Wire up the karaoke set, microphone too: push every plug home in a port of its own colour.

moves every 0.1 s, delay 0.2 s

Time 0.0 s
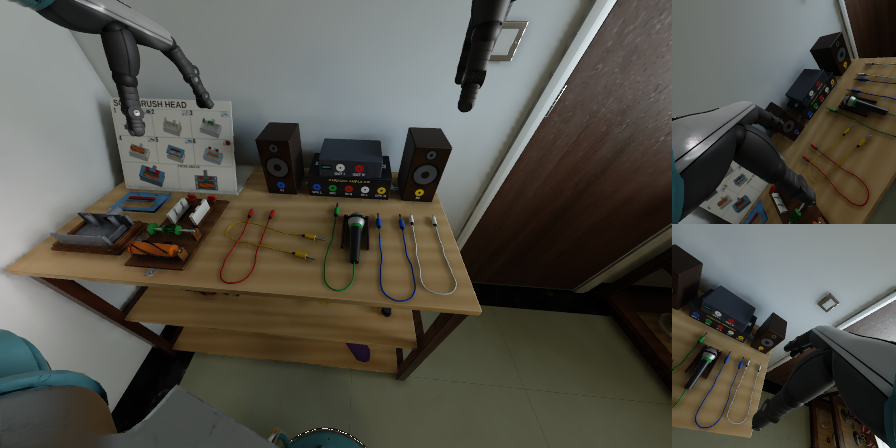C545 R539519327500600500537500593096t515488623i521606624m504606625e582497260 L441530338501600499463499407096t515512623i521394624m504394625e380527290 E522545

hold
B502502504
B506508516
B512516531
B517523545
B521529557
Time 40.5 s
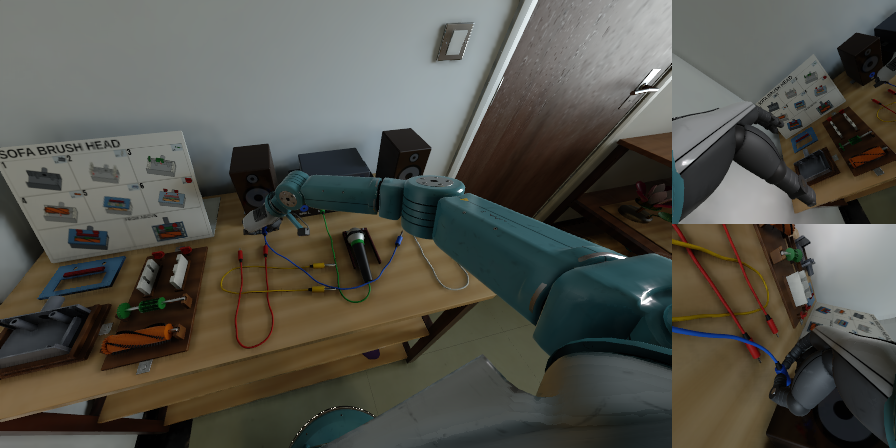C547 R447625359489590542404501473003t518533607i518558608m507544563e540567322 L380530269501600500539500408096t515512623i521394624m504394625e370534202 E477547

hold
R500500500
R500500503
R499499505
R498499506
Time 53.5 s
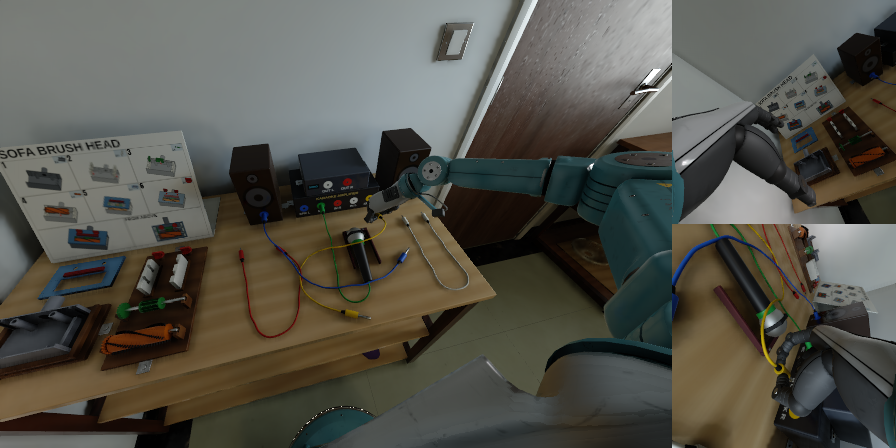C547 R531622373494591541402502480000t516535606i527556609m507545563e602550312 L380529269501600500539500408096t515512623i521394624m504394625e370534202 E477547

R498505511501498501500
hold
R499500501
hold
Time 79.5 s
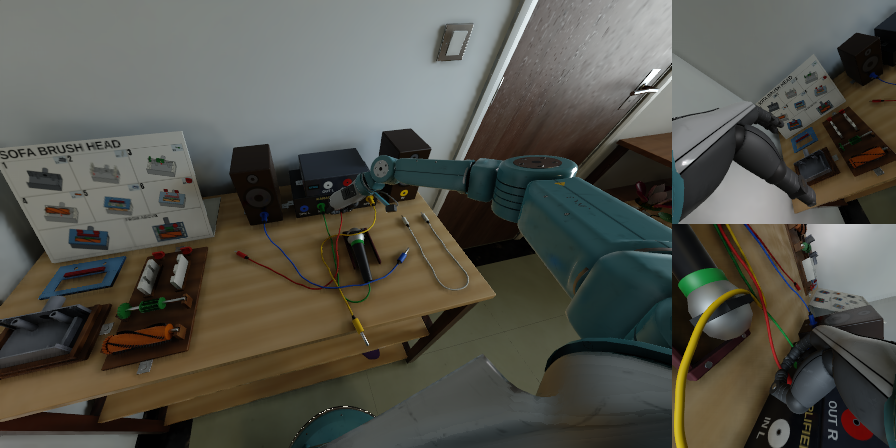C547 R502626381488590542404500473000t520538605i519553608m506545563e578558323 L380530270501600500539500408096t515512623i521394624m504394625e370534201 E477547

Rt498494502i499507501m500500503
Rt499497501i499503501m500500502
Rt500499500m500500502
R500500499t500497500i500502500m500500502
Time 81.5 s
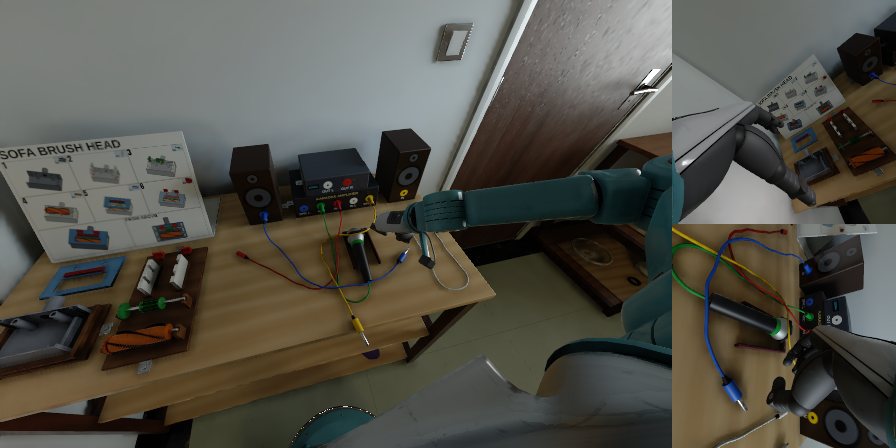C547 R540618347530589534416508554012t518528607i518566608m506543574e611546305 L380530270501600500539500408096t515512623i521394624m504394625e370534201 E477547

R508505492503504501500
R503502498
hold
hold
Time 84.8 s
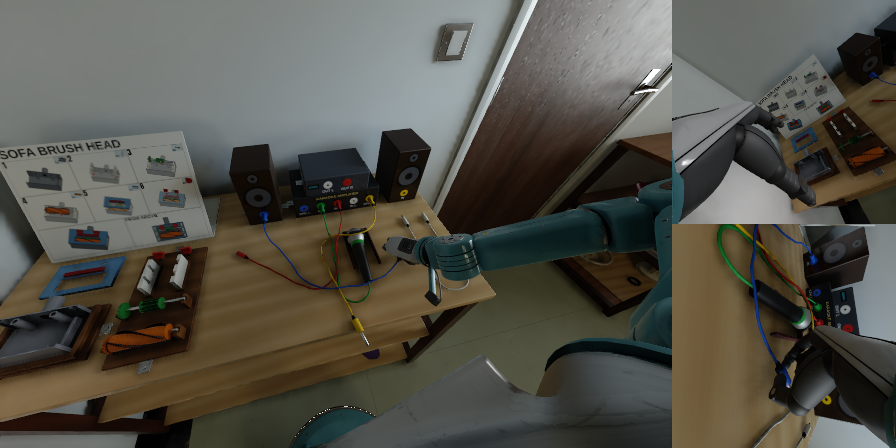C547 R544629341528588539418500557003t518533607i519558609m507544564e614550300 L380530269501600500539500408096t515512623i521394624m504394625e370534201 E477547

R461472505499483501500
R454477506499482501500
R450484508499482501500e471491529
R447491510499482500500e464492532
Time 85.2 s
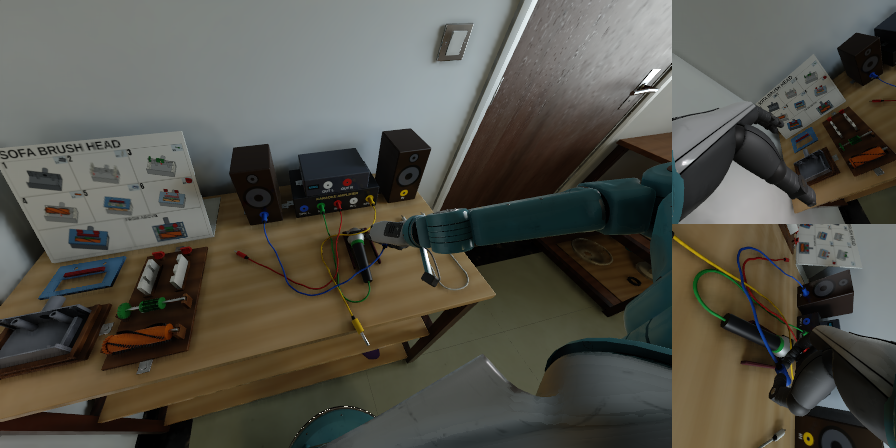C547 R530617343518588544408500538003t518533607i519558609m507545563e612547303 L380530270501600500539500408096t515512623i521394624m504394625e370534201 E477547

R447498513499483500500e461495530
R447502515499483501500e456495528
R449506518499483501500t501510495i502489494e454494525
R452510520499483500500t501511494i502488493
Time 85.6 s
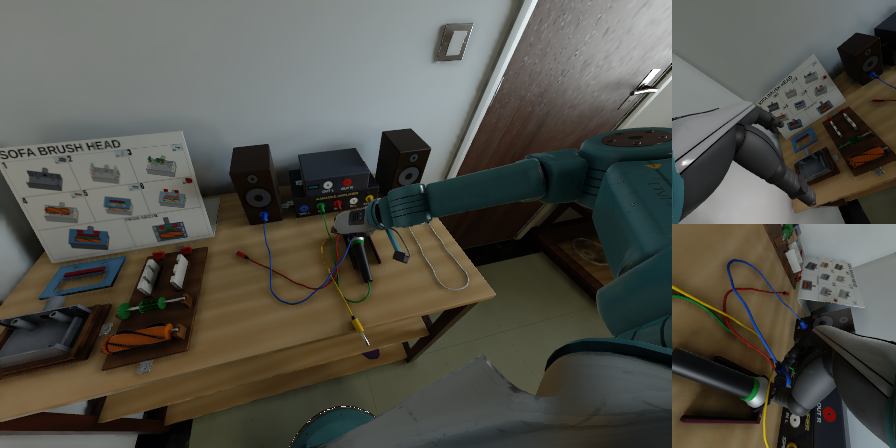C547 R507614348507589545401501513003t518533607i519558609m507545563e597545316 L380530270501600500539500408096t515512623i521394624m504394625e370534201 E477547

R459514521499484500500
R466517521499485501500
R474516520499487501500
R483511519500491500500e463488505
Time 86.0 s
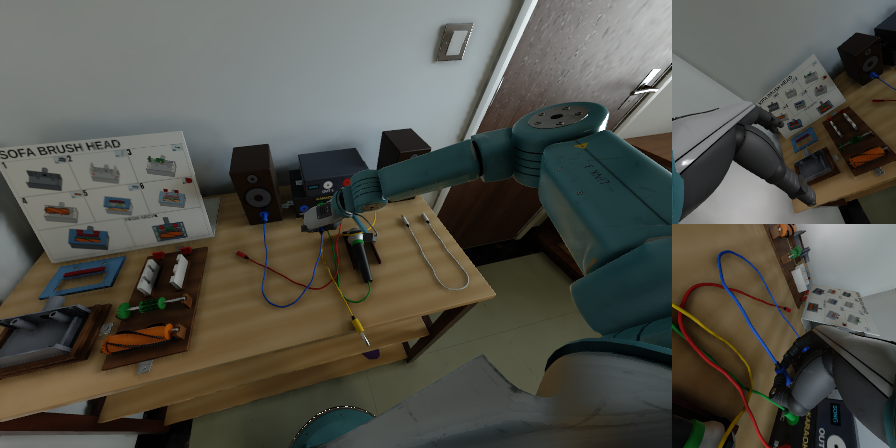C547 R487619357496590544401501488003t518533607i520558609m507545563e577541326 L380530269501600500539500408096t515512623i521394624m504394625e370534201 E477547

R487508517501495500500e483509502
R490510512500495501500e497528501
R493508510
R496504508500498500500
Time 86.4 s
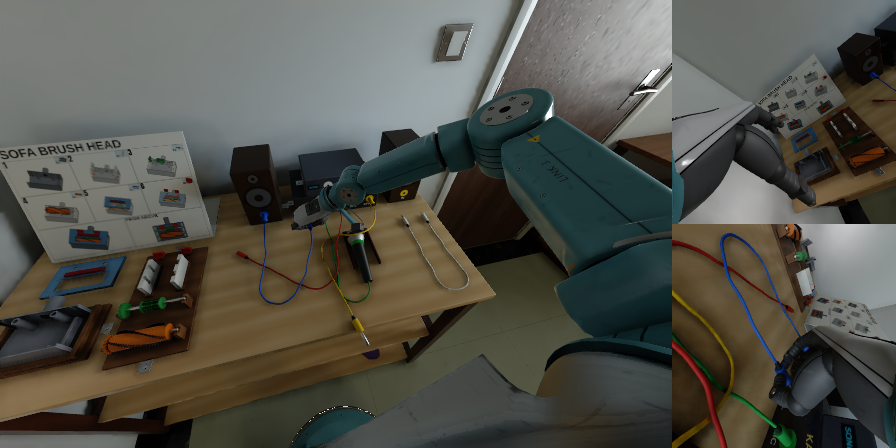C547 R479624364490590543403501476003t518533607i520558609m507545563e562538329 L380530270501600500539500408096t515512623i521394624m504394625e370534201 E477547

R498502504
hold
R500500500
hold
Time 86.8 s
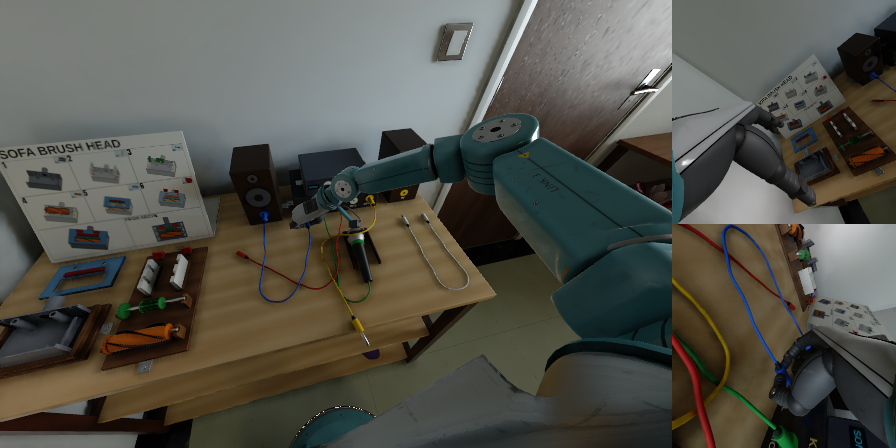C547 R478626367489590542404500473003t518533607i520558609m507545563e562546328 L380530269501600500539500408096t515512623i521394624m504394625e370534202 E477547

hold
R499499503
R499498506
R499498507
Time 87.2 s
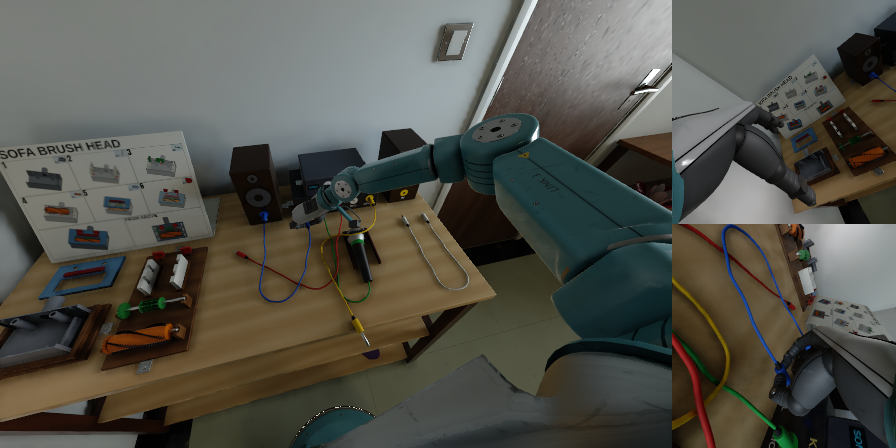C547 R478626367489590542404500473003t518533607i520558609m507545563e562546328 L380530269501600500539500408096t515512623i521394624m504394625e370534202 E477547

R498498507
R498499506
R499500505
R499500505
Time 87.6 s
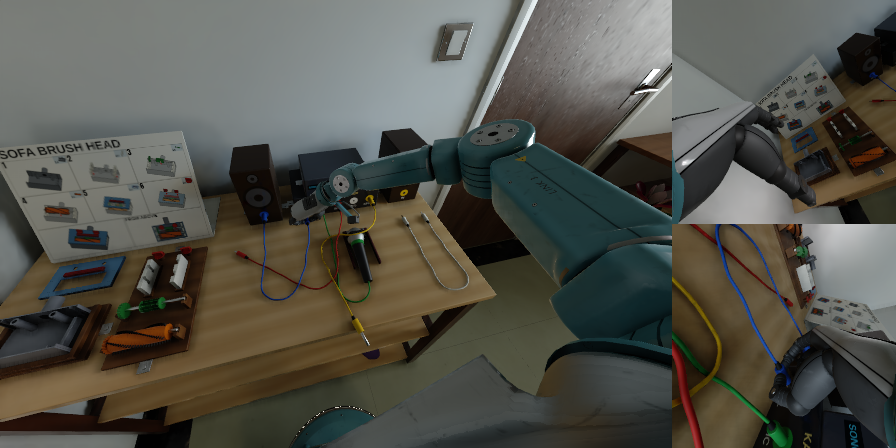C547 R477625370489590542404500473003t518533607i520558609m507545563e561548328 L380530269501600500539500408096t515512623i521394624m504394625e370534202 E477547

R499500504
R499500503
R499500503
hold
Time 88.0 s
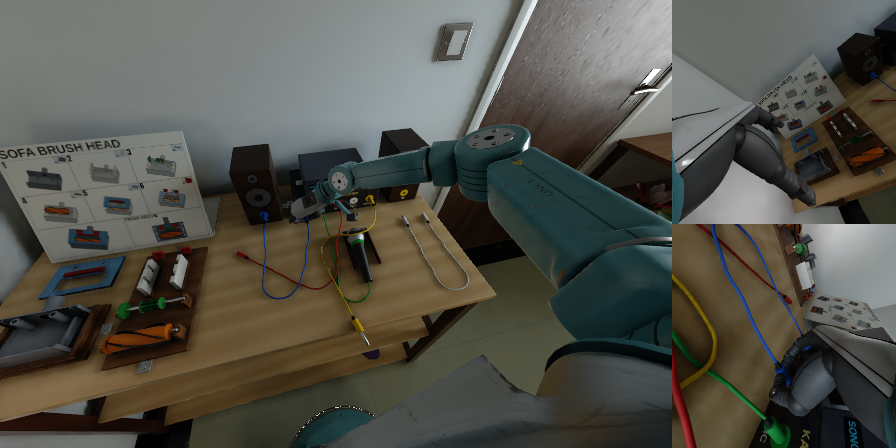C547 R476625372489590542404500473003t518533607i520558609m507545563e560550328 L380530269501600500539500408096t515512623i521394624m504394625e370534201 E477547

R499501501
hold
hold
hold
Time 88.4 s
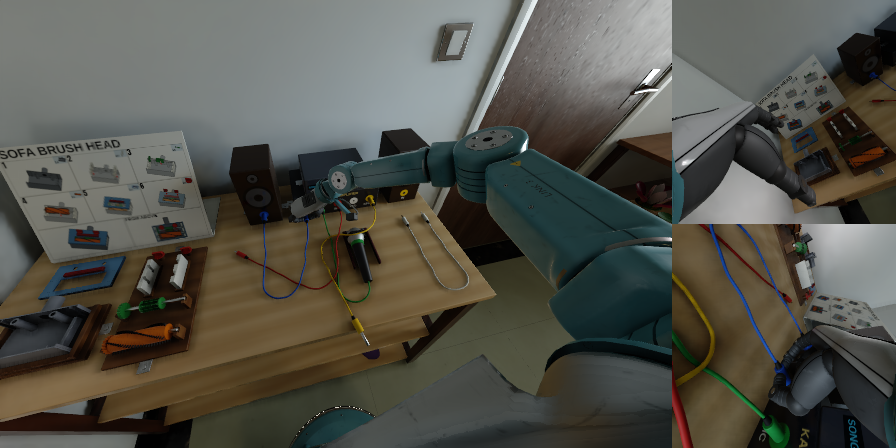C547 R476625372489590542404500474003t519533607i520558609m507545563e560550328 L380530269501600500539500408096t515512623i521394624m504394625e370534202 E477547

R500500500
R500500502t502517490i502483488
R499500505t503526483i504476480
R498500507t504527481i505475479
R498499508t504528480i506474479
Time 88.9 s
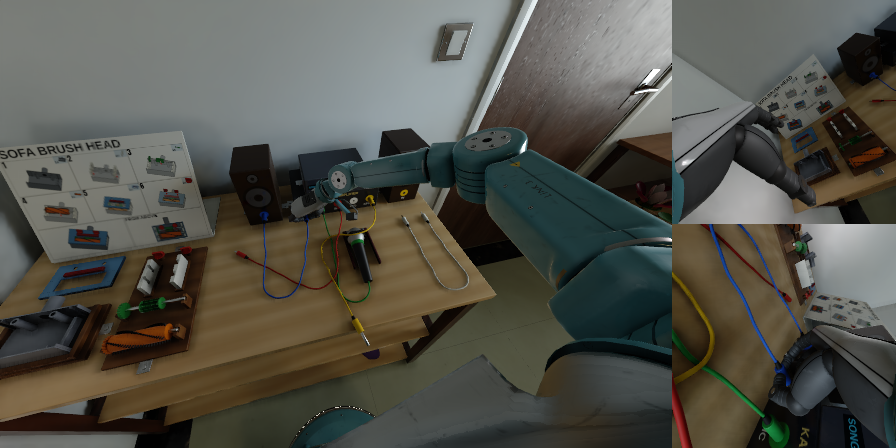C547 R476625373489590542404500474003t519533607i519558608m507545563e560551328 L380530269501600500539500408096t515512623i521394624m504394625e370534202 E477547

R498499509t503525483i505477483m500501499
R499499511t502526482i505477483
R500500512t501528479i506475480
R499500512t500529478i506474479
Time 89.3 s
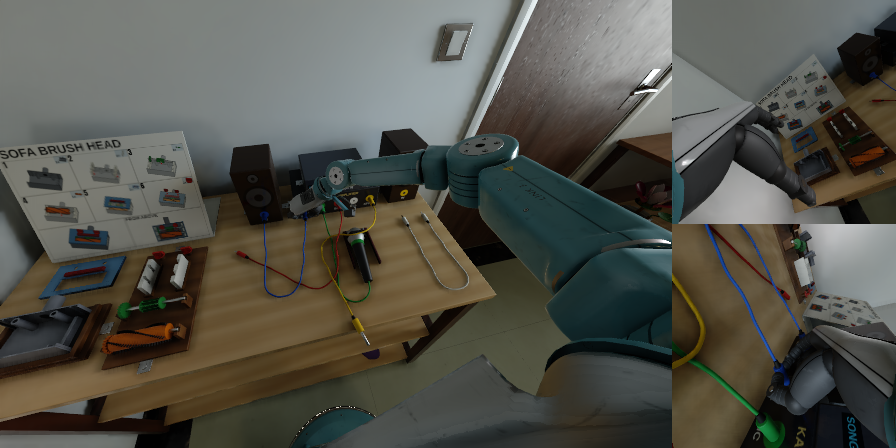C547 R475625375489590542404500473003t522533607i518557608m507545563e557553328 L380530269501600500539500408096t515512623i521394624m504394625e370534202 E477547

R499499512
R498498514i506474478
R498498515t498528479
hold
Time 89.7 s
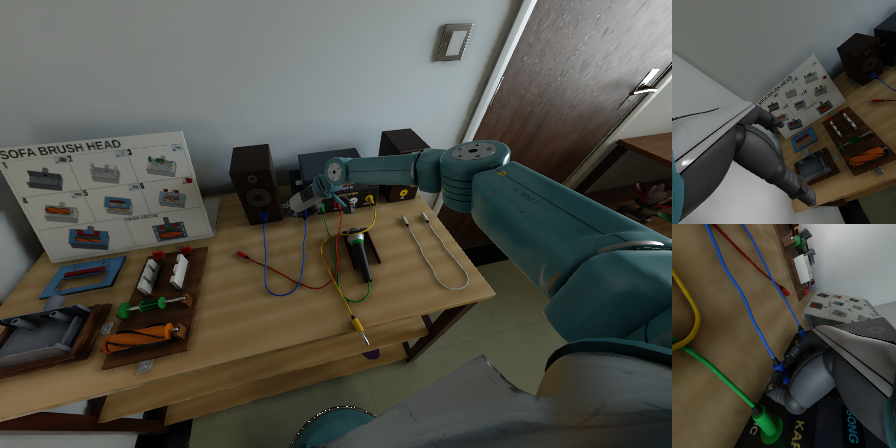C547 R474625378489590541404501472002t524534607i519557608m507546562e555555328 L380530269501600500539500408096t515512623i521394624m504394625e370534202 E477547

hold
hold
hold
R499499503t497526482i506474479
R499500501t498519488i504480486
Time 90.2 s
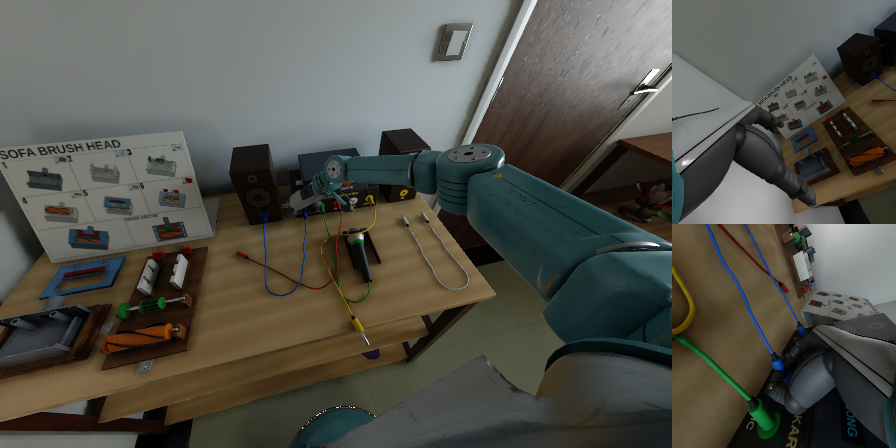C547 R474625380488590542404500472002t524534606i519557608m507546562e553556327 L380530269501600500539500408096t515512623i521394624m504394625e370534202 E477547

Rt499507497i501492496
R499500501t501500500i501500500
Rt500499500i500501500
Rt500498500i500502500
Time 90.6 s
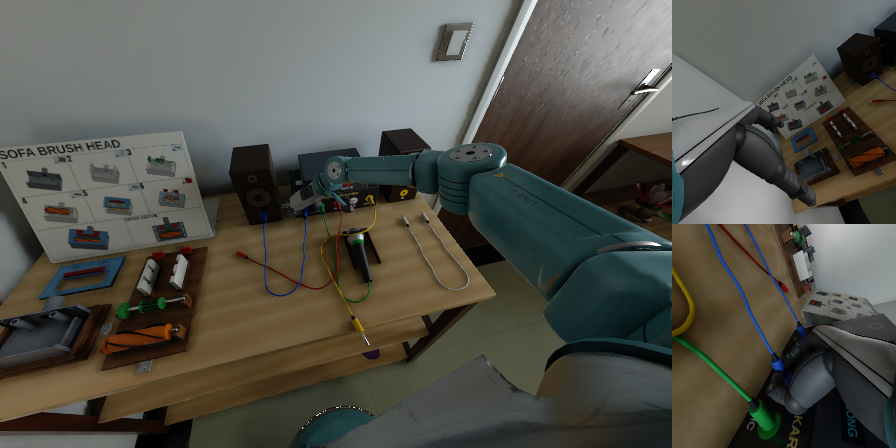C547 R474625380488590542404500473003t523534606i518557609m507546562e554556327 L380530269501600500539500408096t515512623i521394624m504394625e370534202 E477547

Rt500498499i500503499
Rt499495500i500506499m500499502
R500500500t495496500i499505499m500498506
Rt494497500i499503500m500498507
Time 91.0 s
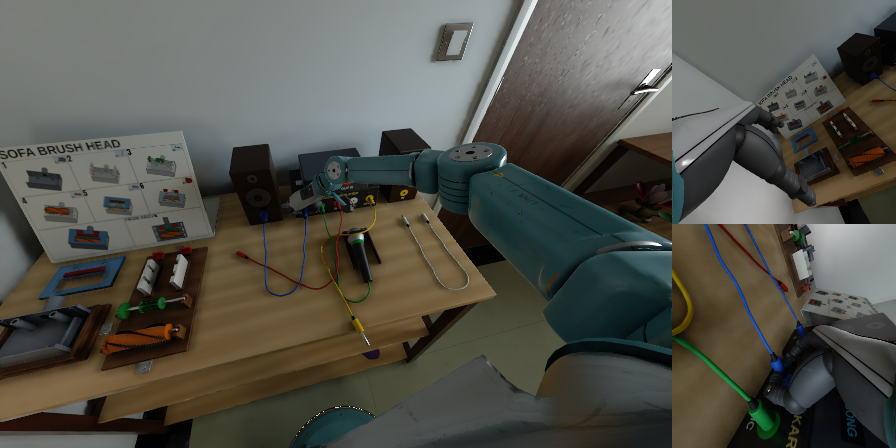C547 R474625380488590542404500473006t524531607i518560609m507546562e554556327 L380530269501600500539500408096t515512623i521394624m504394625e370534201 E477547

Rt495501500i499500500m500499507
R501500499t498503500m500500506
R502500492
R504501485m500500503e511490502
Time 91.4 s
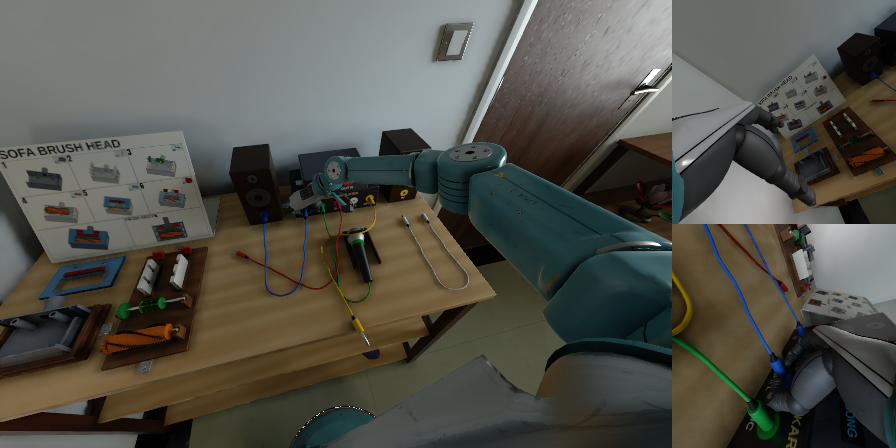C547 R474625380489590542404500473011t519528606i518564608m507543569e554556327 L380530269501600500539500408096t515512623i521394624m504394625e370534201 E477547

R505501482e512487502
R504501482t499500500e511488501
R503501488e506493501
R501500495
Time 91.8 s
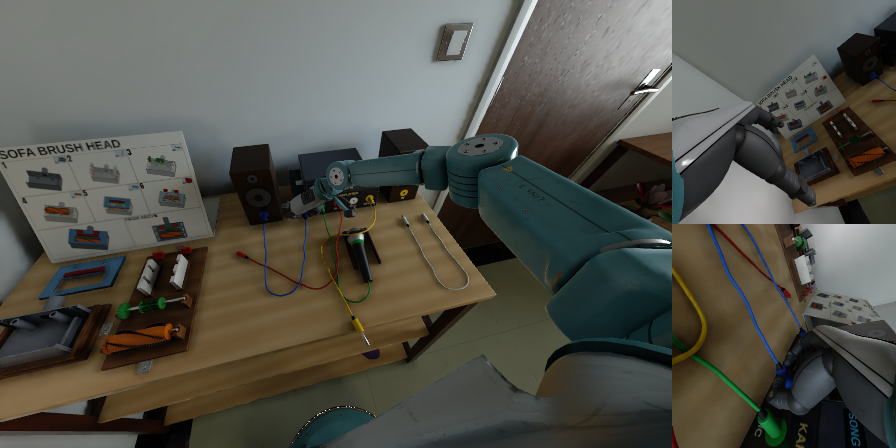C547 R475626375489590543404500474008t518530607i518564608m507543574e558552328 L380530269501600500539500408096t515512623i521394624m504394625e370534201 E477547

hold
Rt500503500i500497500
Rt500505500i501495500
Ri501495500
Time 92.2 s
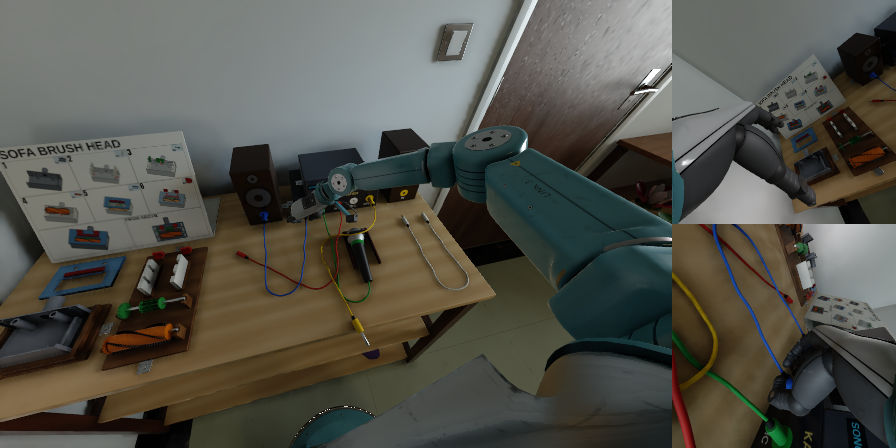C547 R476626371489590543404500474008t517530607i518564608m507543574e560550328 L380530270501600500539500408096t515512623i521394624m504394625e370534201 E477547

Ri501495500
Ri500495500
Rt500501500i500495500
Rt500502500i500495500
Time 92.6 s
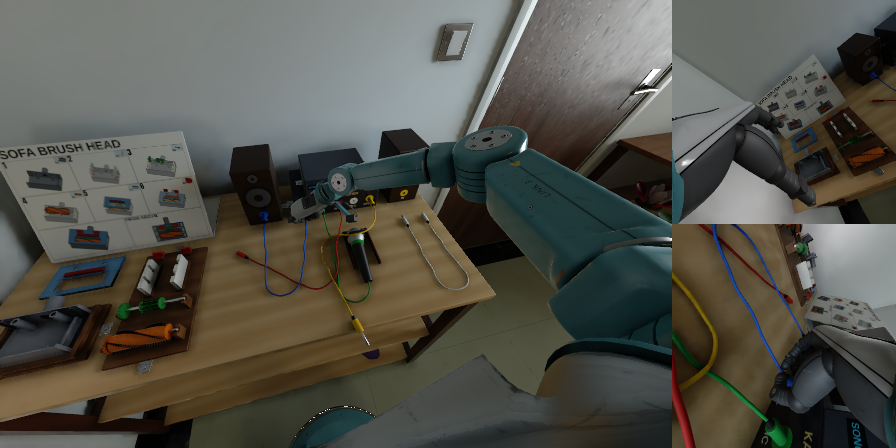C547 R476626371489590542404500473000t517535607i519558608m507543574e560550328 L380530269501600500539500408096t515512623i521394624m504394625e370534201 E477547

Rt500503500i501495500
Rt500499499i500499499
Rt501506497i502493496m500500499
Rt502513493i503488492m500500497
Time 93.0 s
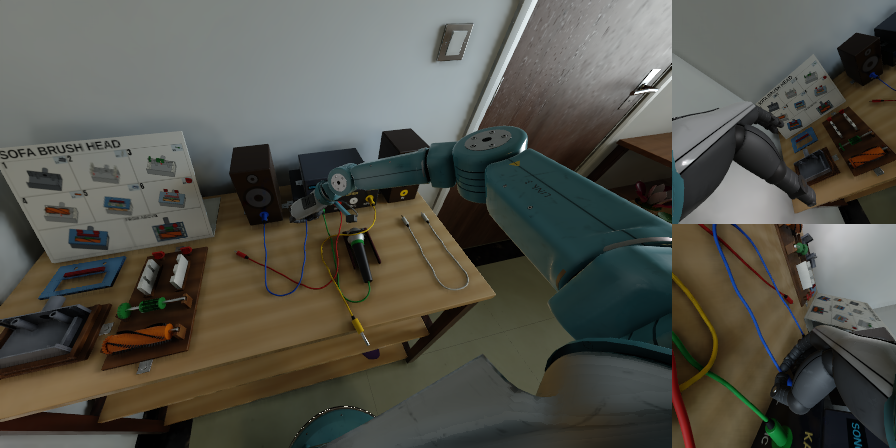C547 R476626371489590542404500473000t517536607i519553609m507543574e560550328 L380530270501600500539500408096t515512623i521394624m504394625e370534201 E477547

Rt502517490i503484489
Rt501514492i502487491m500500497
R500499503t501510495i502490494m500500497
R499499505t501507497i502493496m500500497
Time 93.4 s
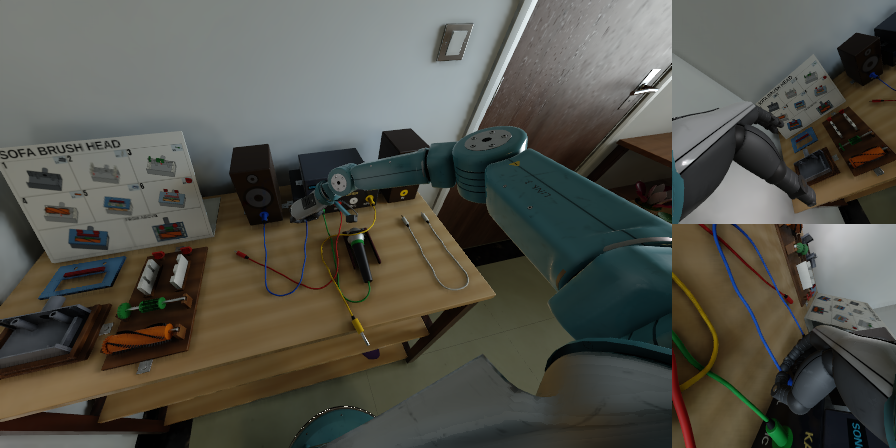C547 R476626371489590542404500473000t518537606i519552608m507543571e560550328 L380530270501600500539500408096t515512623i521394624m504394625e370534201 E477547

R499499507t500508496i501492495m500500497
R499499508t500510495i500491494m500500497
R498498509t500511494i497491494m500500497
R498497511t500512493i498489493m500500497
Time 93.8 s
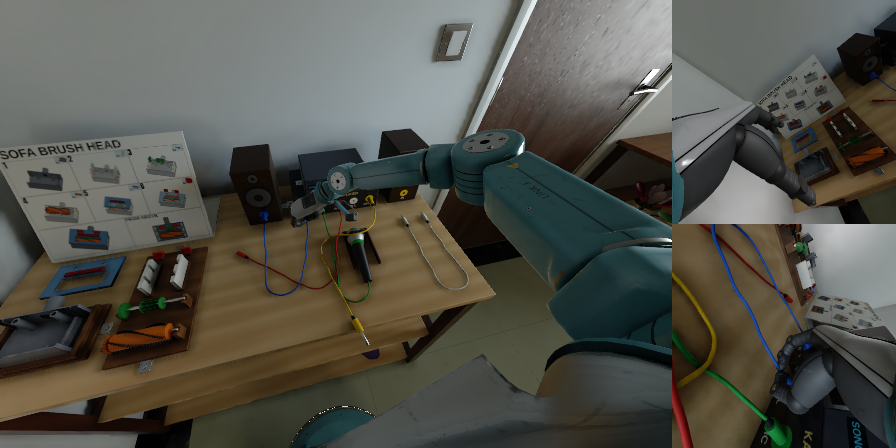C547 R476626372489590542404500473000t519537606i524551608m507543568e559551328 L380530270501600500539500408096t515512623i521394624m504394625e370534202 E477547

R499497513t500514492i500487491m500500497
R499497514t499515492i502485490m500501498
R498497514
R498497512m500501499
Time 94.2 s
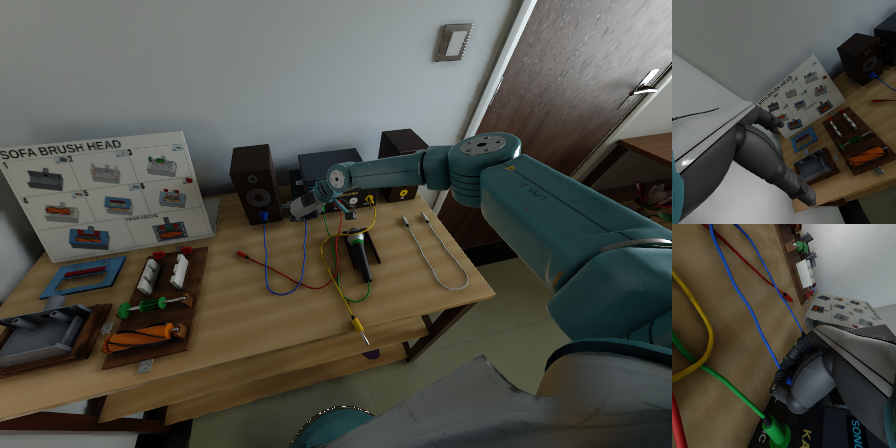C547 R475626374489590542404501473000t520538605i520552608m507543564e558552328 L380530270501600500539500408096t515512623i521394624m504394625e370534202 E477547

R498496511t500515492m500501499
R498495513
hold
hold
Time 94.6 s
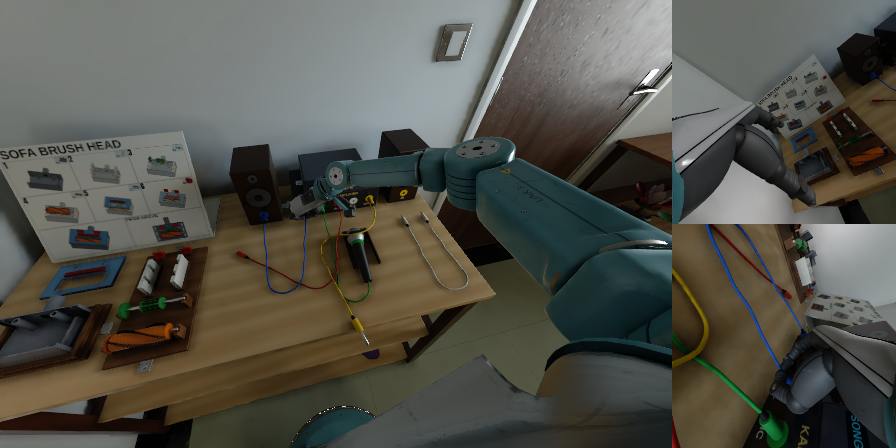C547 R475626376489590541404501472000t520538605i519552608m507545563e557554328 L380530270501600500539500408096t515512623i521394624m504394625e370534202 E477547

R499496513
R499497514
hold
hold
hold
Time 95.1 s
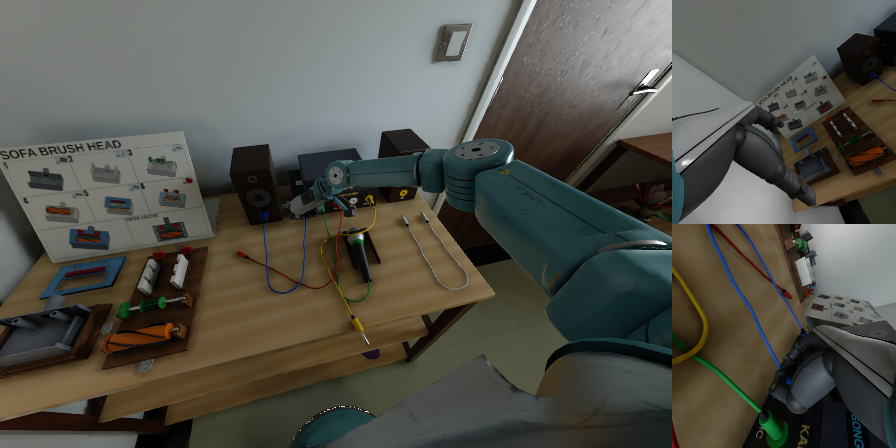C547 R475626376489590541404501472000t521538605i519552608m507545563e556555328 L380530270501600500539500408096t515512623i521394624m504394625e370534202 E477547

R500497506
R502498499501501501500
R501499498t498510495i502490493m500499503
Rt498502499i500500497m500498507
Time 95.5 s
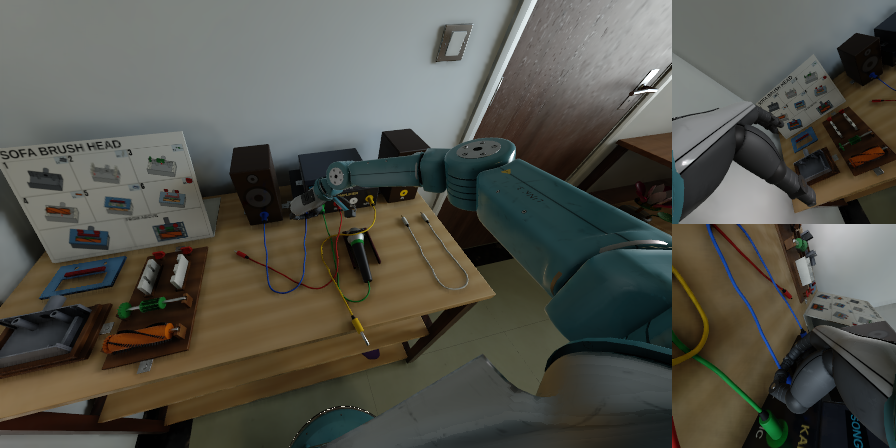C547 R475626375488590542404500473000t521538605i519553608m507545563e557554328 L380530270501600500539500408096t515512623i521394624m504394625e370534202 E477547

Rt498496501i499507499m500500507
Rt498495501i499508499m500500505
R500500500t498495501i499508500
Ri500503501m499500502
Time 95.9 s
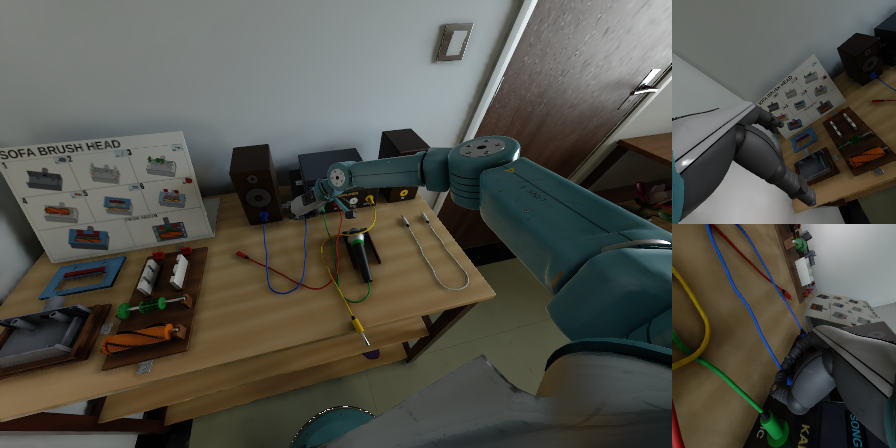C547 R475626375488590542404500473000t519536606i519557607m507544569e558554328 L380530270501600500539500408096t515512623i521394624m504394625e370534201 E477547

Rt500499500m499500502
R500499499t500497500i500502500m500500502
R500496499m500500502
R502491498m500500502
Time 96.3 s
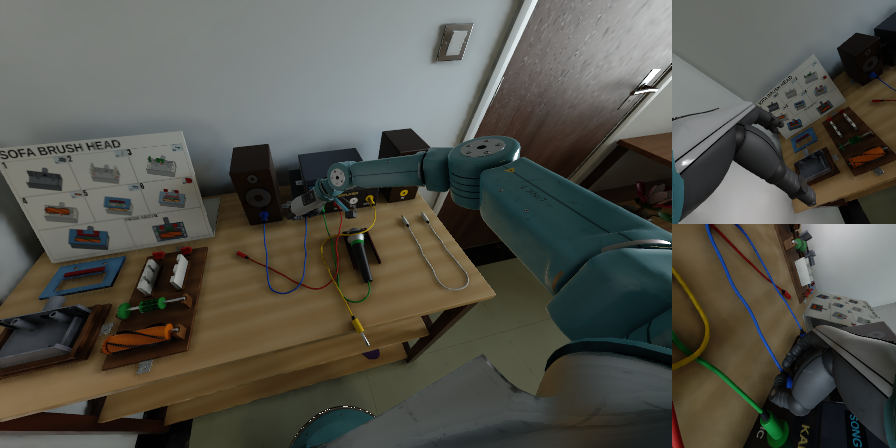C547 R476626375488590542404500473006t518532606i518562608m506544572e558554328 L380530270501600500539500408096t515512623i521394624m504394625e370534201 E477547

R508485497m500500502e510483502
R516482497500501500500e518480501
R530483499e530484498
R543488500501502500500
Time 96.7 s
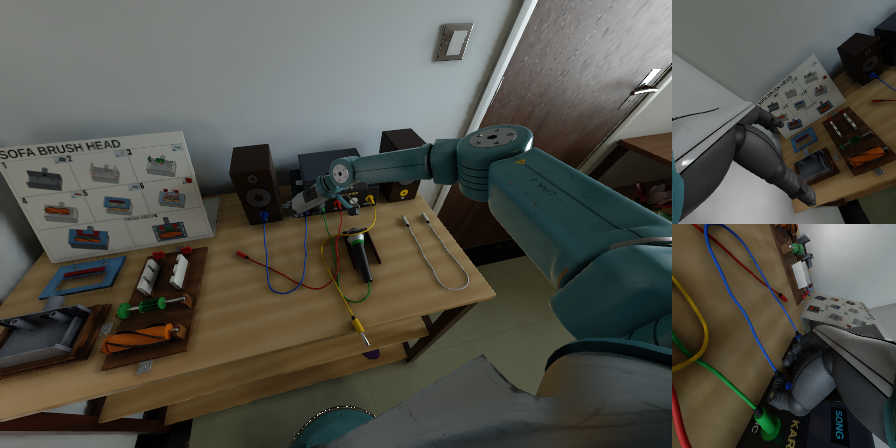C547 R478621374488590542404500473009t518530606i518564608m506544574e561550328 L380530269501600500539500408096t515512623i521394624m504394625e370534201 E477547

R553493502
R558497503501502501500
R561499504500502501500e547502482
R561500504500503500500
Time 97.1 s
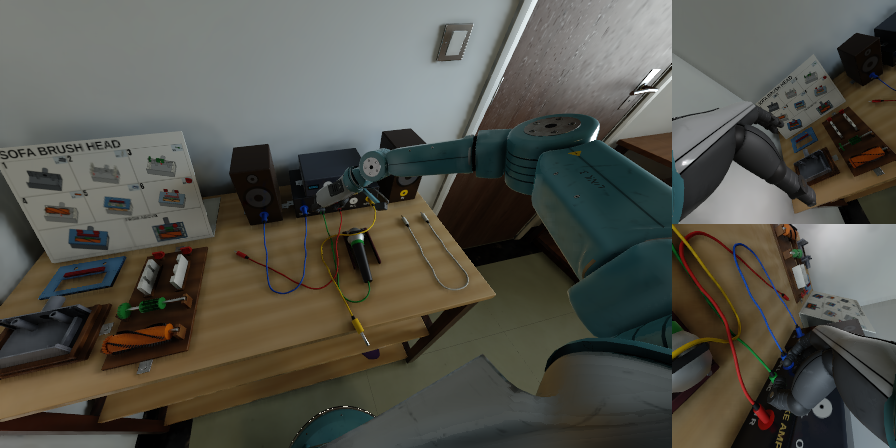C547 R497616374489589544403500476009t518530606i518564608m506544574e577545326 L380530270501600500539500408096t515512623i521394624m504394625e370534201 E477547

R561501504501503500500
R561502504501502500500
R560502504501502500500
R559504504501503500500
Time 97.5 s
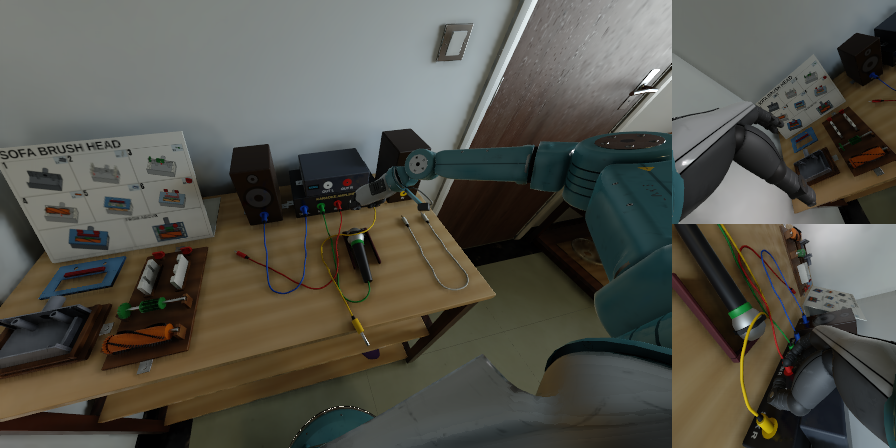C547 R524617376490588546402499480009t518530606i518564608m506544574e596546317 L380530270501600500539500408096t515512623i521394624m504394625e370534201 E477547

R555507503e521500481
R548509503500502499500
R534508503
R522507502500501500500
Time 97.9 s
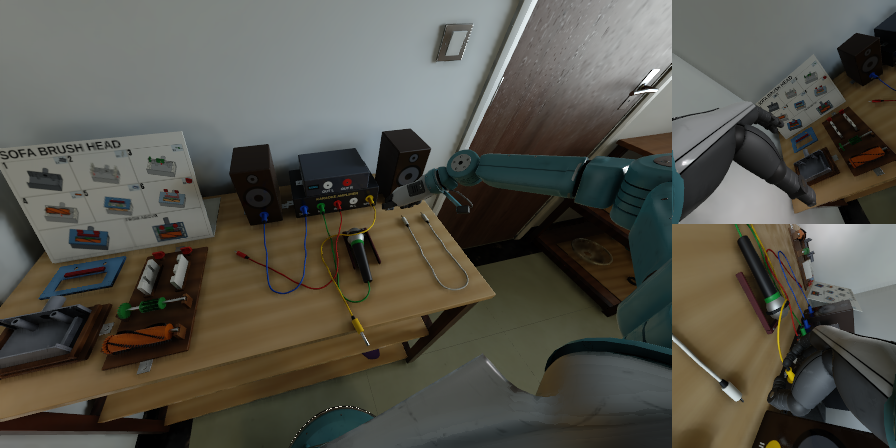C547 R548619377491588547401499483009t518530606i518564608m506544574e609548307 L380530270501600500539500408096t515512623i521394624m504394625e370534201 E477547

R510504501
hold
hold
hold
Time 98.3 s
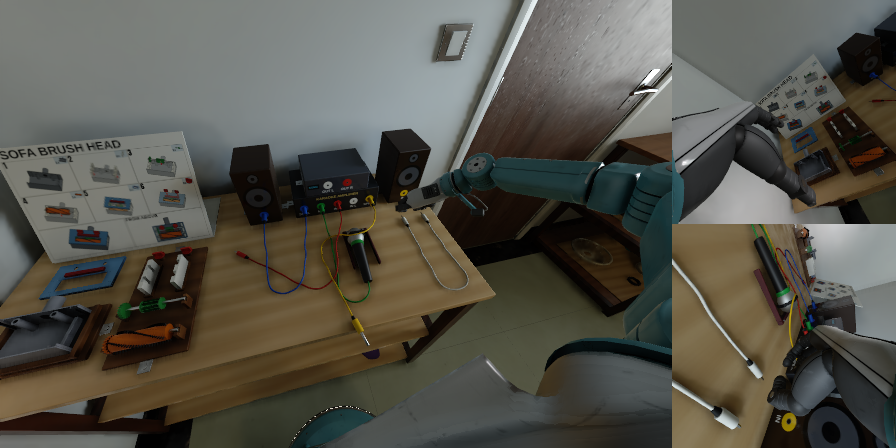C547 R556621378492588547401500484009t518530606i518564608m506544574e611549304 L380530270501600500539500408096t515512623i521394624m504394625e370534201 E477547

R500500500
R500504499501499500500
R499512499501497500500
R499521499500495500500
R499527498500494500500
R499525498500495499500
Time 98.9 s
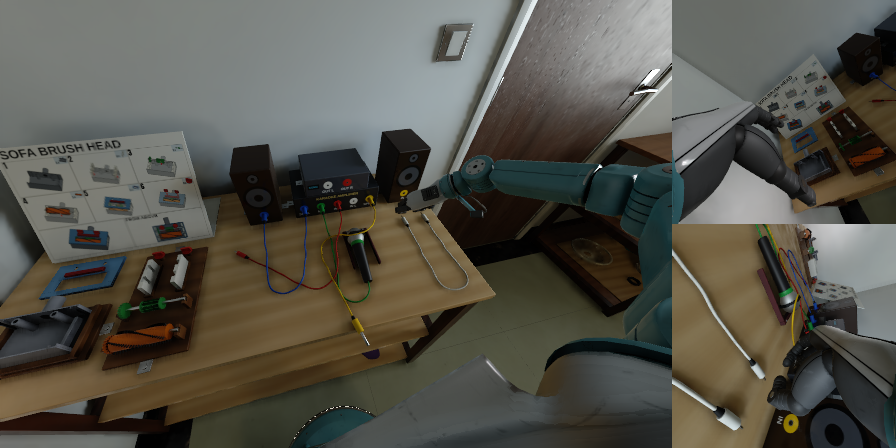C547 R556623378491587548402500482009t518530606i518564608m506544574e611550305 L380530270501600500539500408096t515512623i521394624m504394625e370534201 E477547

R500518499
R500510500
hold
R500501500
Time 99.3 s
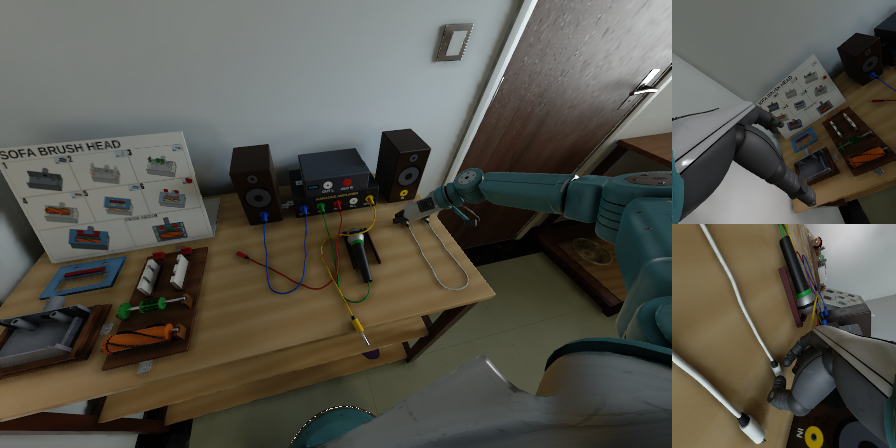C547 R556633377489588547403500476009t518530606i518564608m506544574e607555307 L380530270501600500539500408096t515512623i521394624m504394625e370534201 E477547

Rt500503500i500497500
Rt500505500i500495500
hold
Ri500495500
Ri501495500
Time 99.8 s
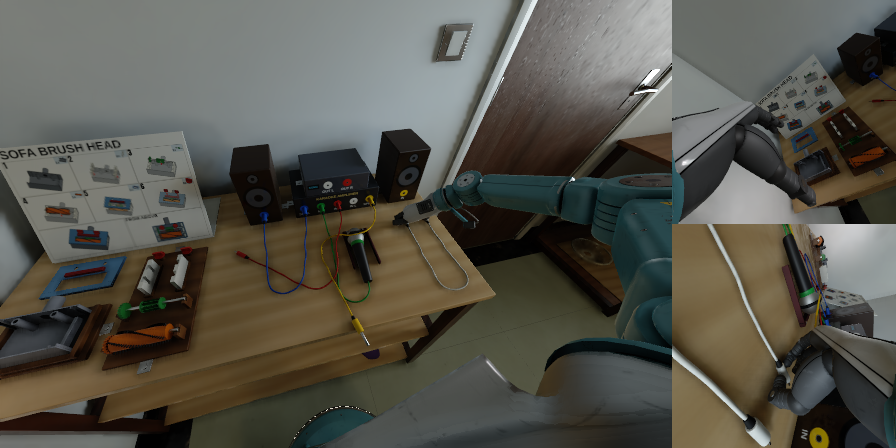C547 R556634377489588547403501476006t518532606i518562608m506544574e607555307 L380530270501600500539500408096t515512623i521394624m504394625e370534201 E477547

Ri500499500
Rt500500499i500498499m500500499
Rt501503497i501496497m500500497
Rt501506496i501493496
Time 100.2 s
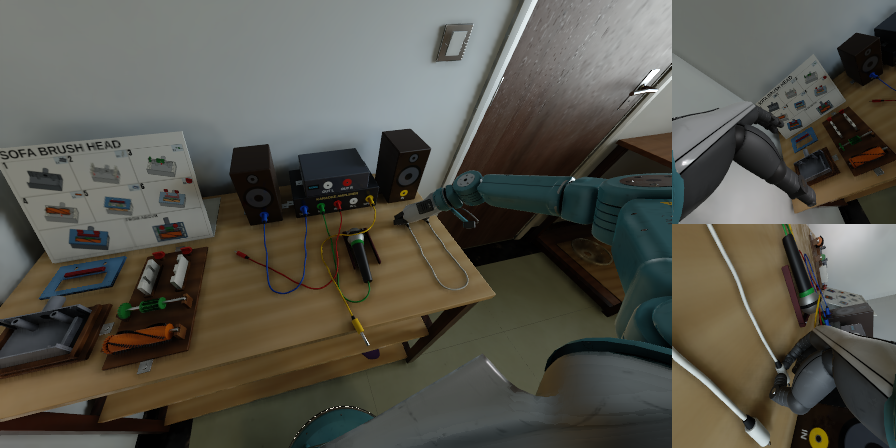C547 R556634377489588547403501476002t517534607i518558608m506544574e607555307 L380530270501600500539500408096t515512623i521394624m504394625e370534201 E477547

Rm500500497
Rt500505498i501495498m500500497
Rt500503499i501496499m500500497
Rm500500497
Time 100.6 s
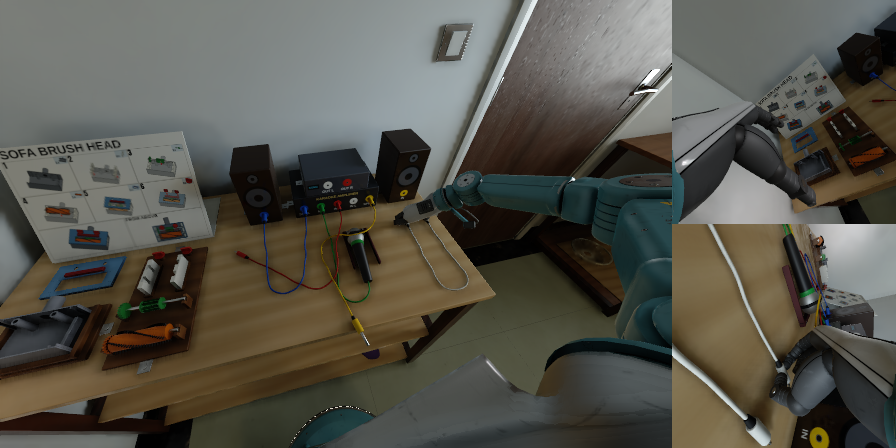C547 R556634377489588547403501476001t518534606i518558607m506544571e607555307 L380530270501600500539500408096t515512623i521394624m504394625e370534201 E477547

Rm500500497
R500497500m500500497
R500492500
R496484501i500496498m500500497
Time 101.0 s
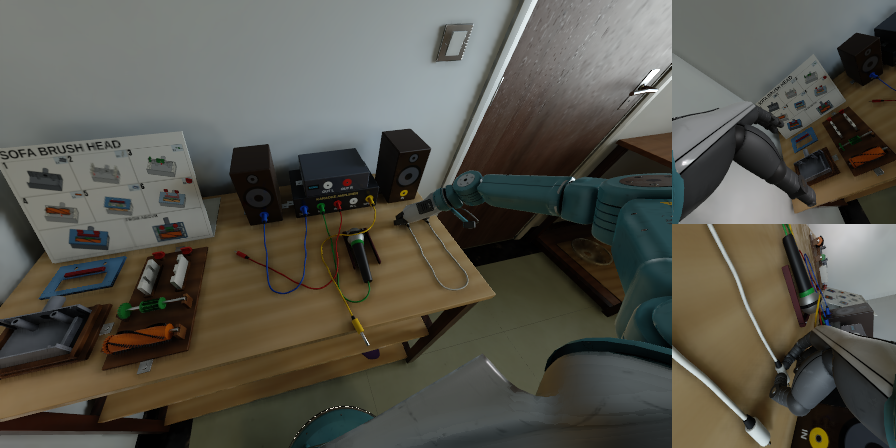C547 R556634377489588547403501476001t518534606i519557608m506544567e607555307 L380530270501600500539500408096t515512623i521394624m504394625e370534201 E477547

R490476501e503487501
R479472502499500500500e499485504
R467472503m500501499
R455478503498499500500
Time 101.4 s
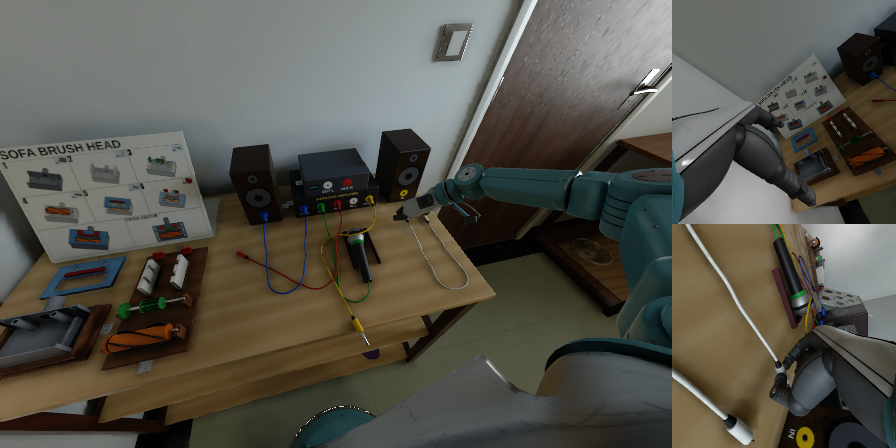C547 R554628377489588547403501476001t518534606i518557608m506544564e608552307 L380530270501600500539500408096t515512623i521394624m504394625e370534201 E477547

R449487504498499500500
R446500505498499500500
R449510506498499500500e464503524
R458515507e466506519
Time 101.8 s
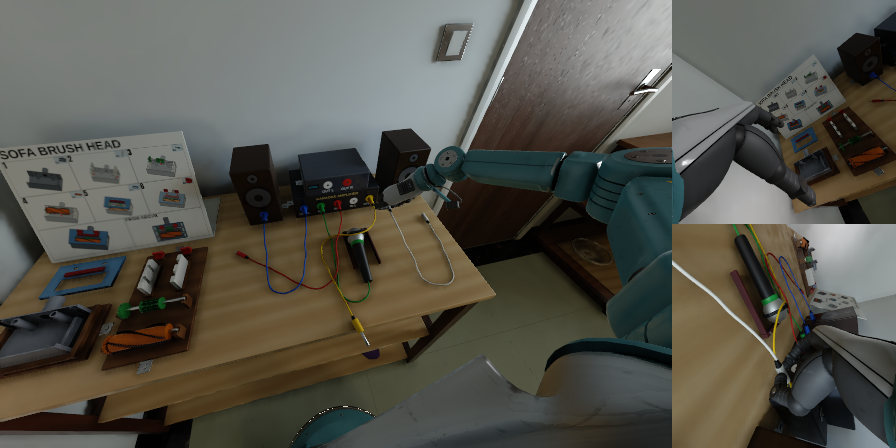C547 R536619379489589545403500475002t518534606i518557608m506545563e602548312 L380530270501600500539500408096t515512623i521394624m504394625e370534202 E477547

R470515508t500504498
R483512507500500500500t500505498i501495497
R492506506t501503499i501496498
R498503503
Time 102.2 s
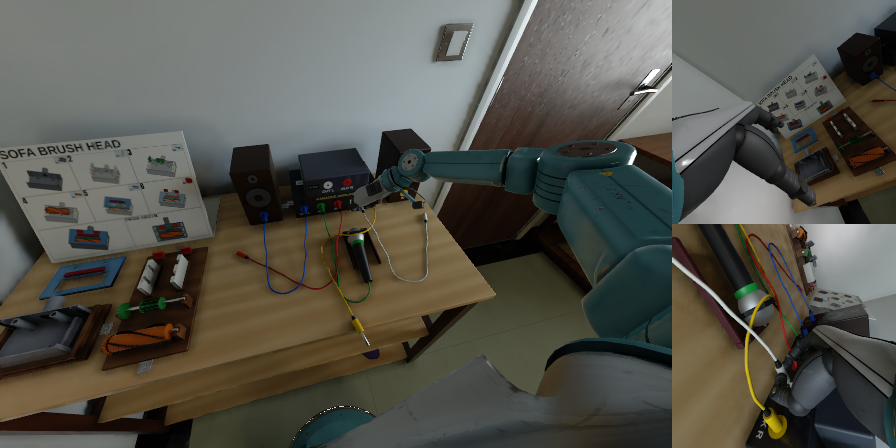C547 R518624382488590543403500474002t518534606i518557608m506545563e588552321 L380530270501600500539500408096t515512623i521394624m504394625e370534201 E477547

hold
hold
R500499500
hold
